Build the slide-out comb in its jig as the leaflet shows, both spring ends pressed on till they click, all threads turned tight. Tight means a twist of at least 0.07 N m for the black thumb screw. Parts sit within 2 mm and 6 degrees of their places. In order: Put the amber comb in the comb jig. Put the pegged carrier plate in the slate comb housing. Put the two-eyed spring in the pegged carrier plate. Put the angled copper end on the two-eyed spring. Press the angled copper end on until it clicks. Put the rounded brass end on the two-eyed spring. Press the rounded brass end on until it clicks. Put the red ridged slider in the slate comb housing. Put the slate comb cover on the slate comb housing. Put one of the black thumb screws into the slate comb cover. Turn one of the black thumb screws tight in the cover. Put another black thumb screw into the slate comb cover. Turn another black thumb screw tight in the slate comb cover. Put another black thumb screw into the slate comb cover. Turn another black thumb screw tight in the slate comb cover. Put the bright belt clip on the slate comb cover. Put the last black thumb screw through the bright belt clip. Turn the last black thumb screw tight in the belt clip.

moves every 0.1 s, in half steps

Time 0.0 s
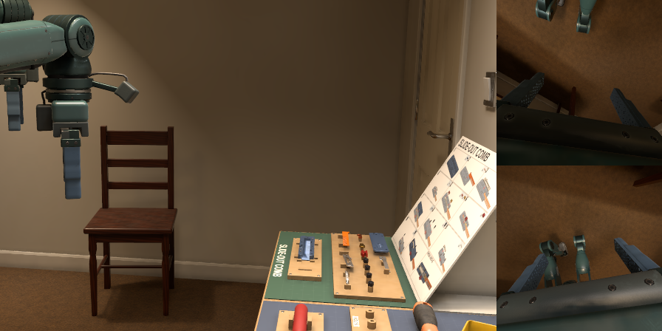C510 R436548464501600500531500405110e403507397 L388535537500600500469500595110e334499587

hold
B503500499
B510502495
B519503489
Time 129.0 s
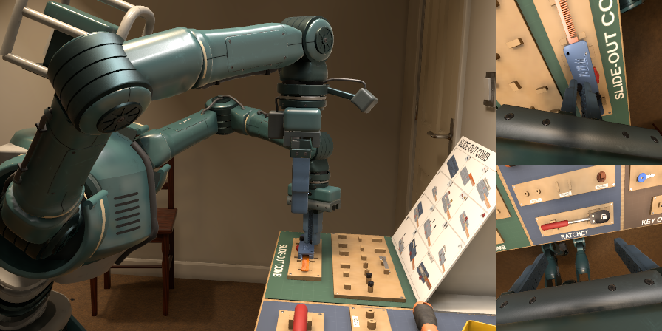C510 R519548451500600500492500400110e463507402 L539601567501600500428501570009e486535621

L500500500500624500500
L502500500500624500500e500506502
L502500500500624500500
L502500500500624500500
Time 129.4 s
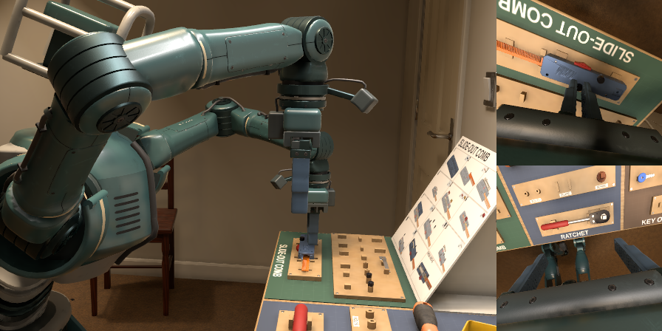C510 R519548451500600500492500400110e463507402 L539601568500600500509500600009e486537621

L500500500500624500500e499510504
L500500500500624500500
L500500500500624500500e500504502
L500500500500624500500
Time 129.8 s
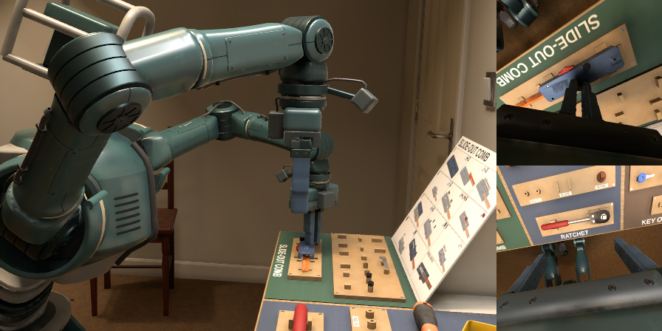C510 R519548451500600500492500400110e463507402 L539601568500600500583500556009e486539622

L500500500500622500500
L500500500500624500500e500506502
L500500500500624500500
L500500500500624500500
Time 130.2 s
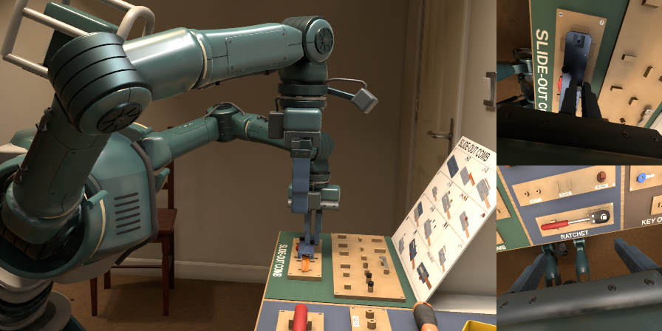C510 R519548451500600500492500400110e463507402 L539601568500600500596500470009e486540622

L500500500500622500500e500504502
L500500500500624500500
L500500500500624500500
L498500500500624500500e500506502
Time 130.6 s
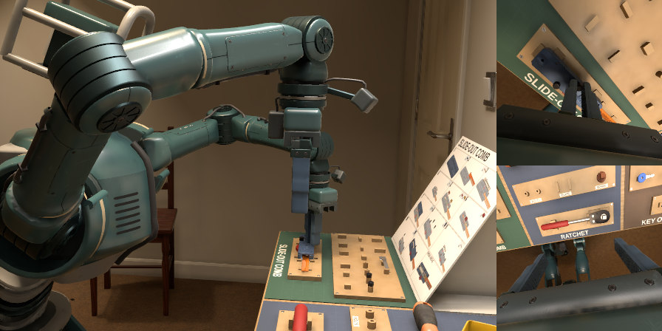C510 R519548451500600500492500400110e463507402 L540601567500600500547499412009e486542623

L498500500500622500500
L498500501500622500500
L500500502502616500500e500506502
L500500502502574500500
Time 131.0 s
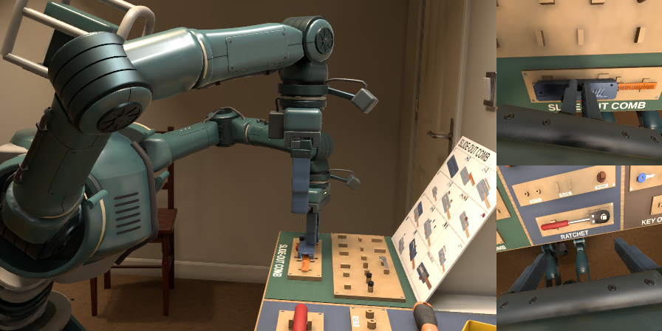C510 R519548451500600500492500400110e463507402 L540601567501600499462500407009e486543623

L500500500500528500500
hold
L500500500500500500500
L500500500500492500510
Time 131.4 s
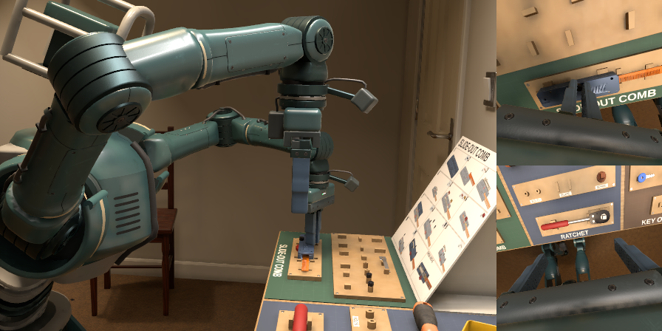C510 R519548451500600500492500400110e463507402 L539601567501600500443500418009e487543623

L500500502500452500506
L498500500500406500500e498490500
L498500500500382500500
L500498498500376500500
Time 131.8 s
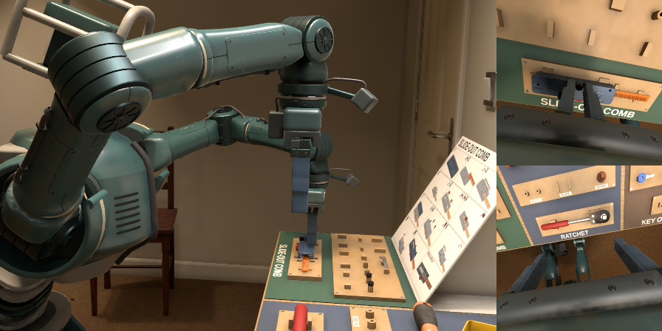C510 R519548451500600500492500400110e463507402 L539601567501600500494500400015e486542623

L502500500500376500500e500494498
L500500500500376500500
L500500500500378500500e498490500
L500500500498376500500
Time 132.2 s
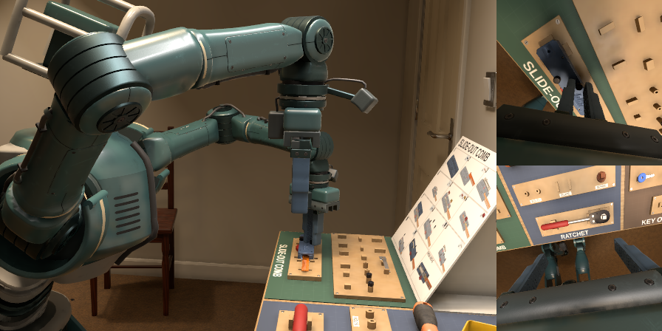C510 R519548451500600500492500400110e463507402 L539601567500600500574500433015e486541622

L500498500498376500500
L500500500500378500500e498492500
L500500500500376502500
L500500498500376500500e501490496
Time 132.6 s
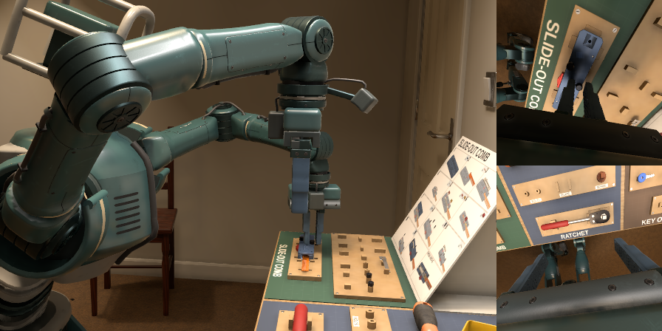C510 R519548451500600500492500400110e463507402 L539601568501600500599500515015e486540622

L500500500500376500500
L500500500500378500500e499488498
L500500500500378500500
L500498500500378500500
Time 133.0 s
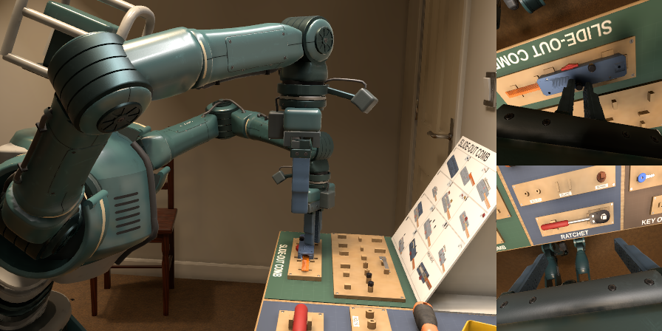C510 R519548451500600500492500400110e463507402 L539601567501600500551500586015e486538622

L498500500498376500500e498494500
L500500500498376500500
L500500500500376500500e499488498
L500500500500376502500
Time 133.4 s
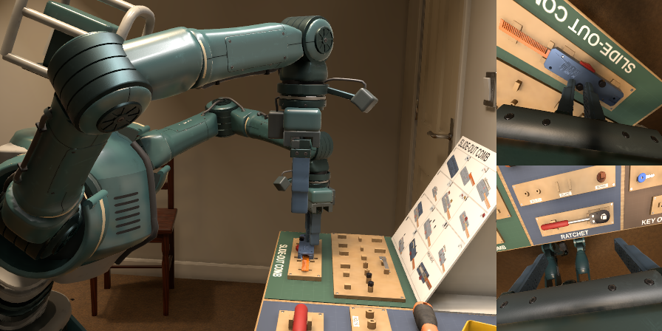C510 R519548451500600500492500400110e463507402 L539601567501600500465500594015e486536621

L500500500500376500500e499488496
L500500500500376500500
L500498500500376500500e499490498
L500500500498376500500
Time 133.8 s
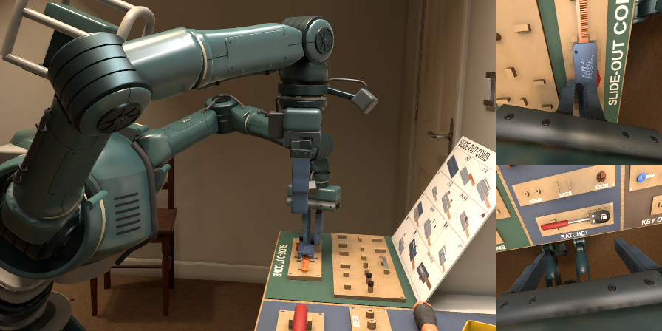C510 R519548451500600500492500400110e463507402 L539601567500600500405500532015e486534621

L500500500500376500500e499486496
L500500500500386500500
L500498500500426500500
L500500500
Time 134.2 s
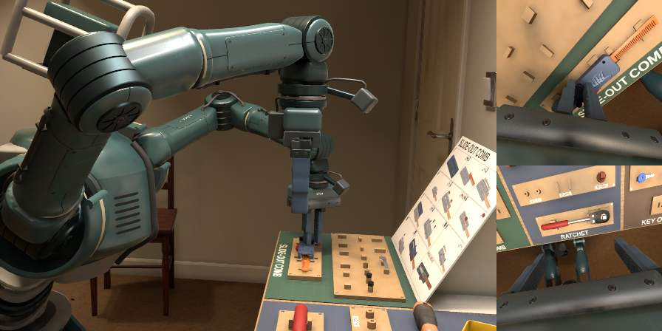C510 R519548451500600500492500400110e463507402 L539600567501600500409500459015e486532620

hold
L500500500500500500500
hold
L500500500500508500485
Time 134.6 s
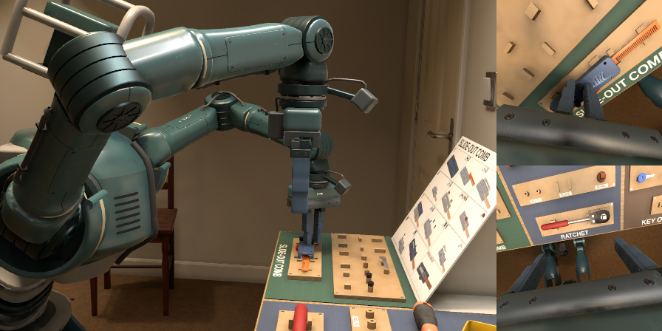C510 R519548451500600500492500400110e463507402 L539600568500600500410500457015e486532620

L500500500500550500500e500500500
L500500500500594500500
L500500500500618500500
L500500500500622500500e501510502
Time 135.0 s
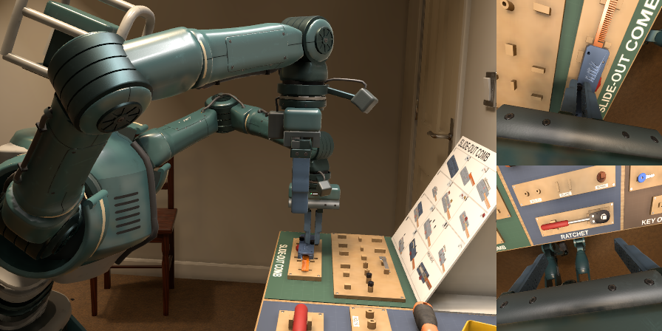C510 R519548451500600500492500400110e463507402 L539600567500600500402500521009e486534621

L500500500500624500500
L500500500500624500500
L500500500500624500500e501510502
L500500500500624500500
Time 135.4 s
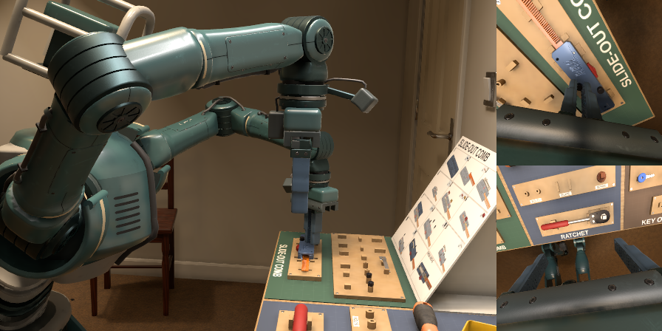C510 R519548451500600500492500400110e463507402 L539601567500600500455500589009e486536621

L500500500500624500500e500504502
L500500500500624500500
L500500500500624500500
L500500500500624500500e499508504
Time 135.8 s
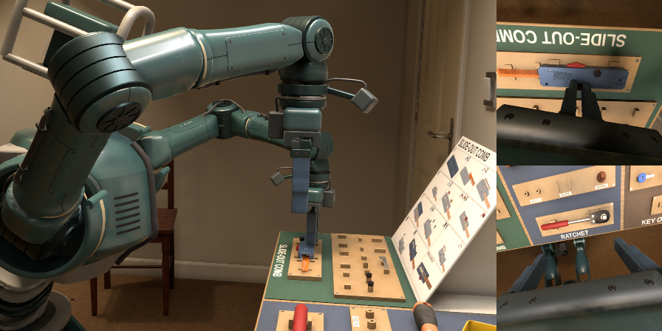C510 R519548451500600500492500400110e463507402 L539601567500600500541500591009e486538622

L500500500500622500500
L500500500500624500500e500504502
L500500500500624500500
L500500500500624500500
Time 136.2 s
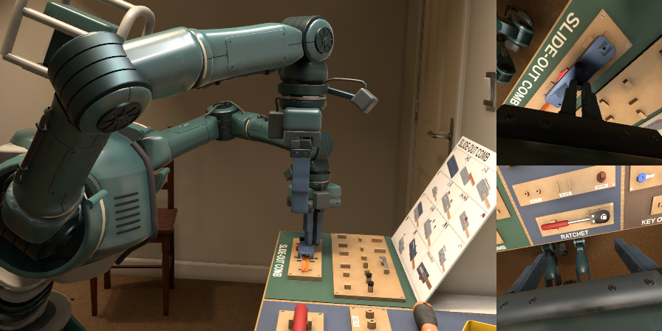C510 R519548451500600500492500400110e463507402 L539601567500600500597500525009e486539622

L500500500500622500500e500506502
L500500500500622500500
L500500500500624500500
L500500500500624500500e500504502
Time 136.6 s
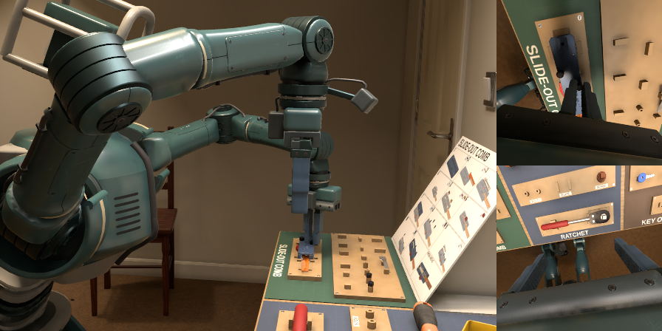C510 R519548451500600500492500400110e463507402 L539601567500600500581500441009e486541622

L500500500500624500500
L500500500500624500500
L500500500500624500500e500504502
L500500500500624500500
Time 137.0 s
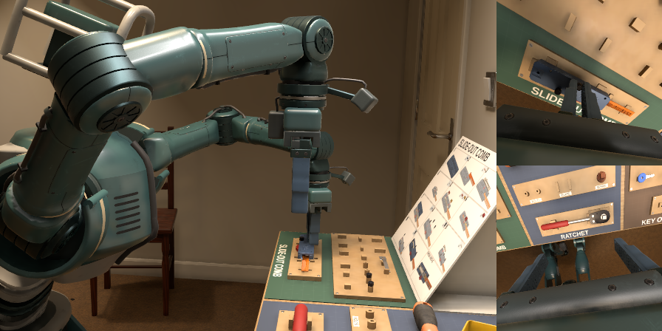C510 R519548451500600500492500400110e463507402 L539601567500600500516500401009e487542623

L500500500500624500500
L500500502500614500500e500504500
L500500502500574500500
hold
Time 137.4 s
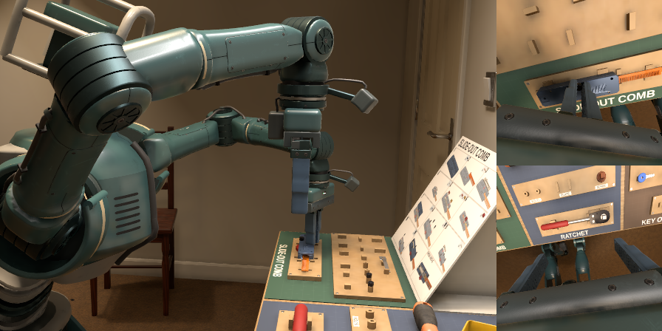C510 R519548450500600500492500400110e463507402 L539601567500600500443500418009e486543623

hold
L500500500500500500500
L500500500500492500510
L500500500500454500506
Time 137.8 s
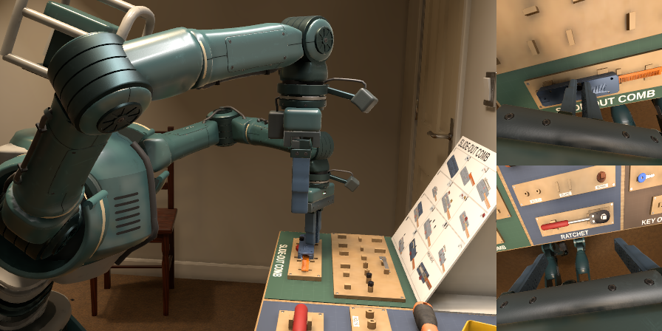C510 R519548451500600500492500400110e463507402 L539601567500600500447500415015e487543623

L500500500500412500500
L500500500500390500500e498490500
L500500500500386500500
L500500500500386500500
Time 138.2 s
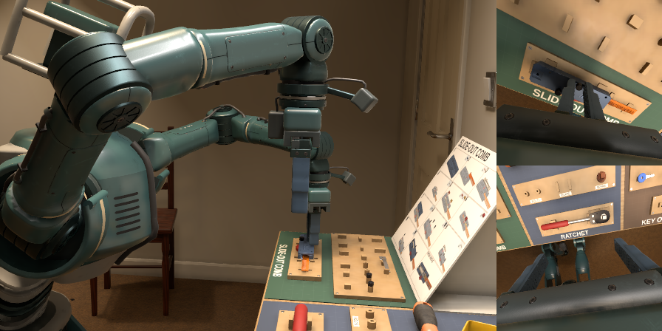C510 R519548451500600500492500400110e463507402 L539601567501600500522500402015e486542623

L498500500500386500500
L500500500500386500500e498492500
L500500500500384500500
L500500500500386500500
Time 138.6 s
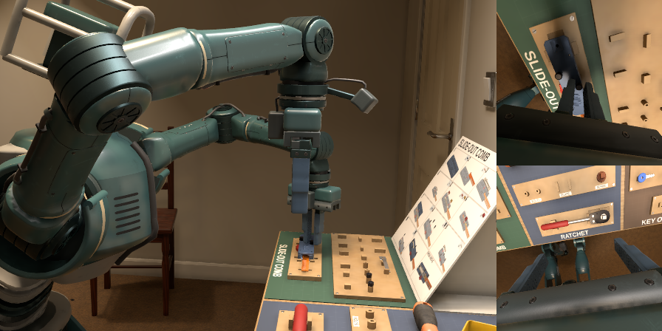C510 R519548451500600500492500400110e463507402 L539601568501600500586499449015e486541622

L500500500500386500500e500492498
L500500500500384500500
L500498498498384500500
L500500500498386500500e499492498
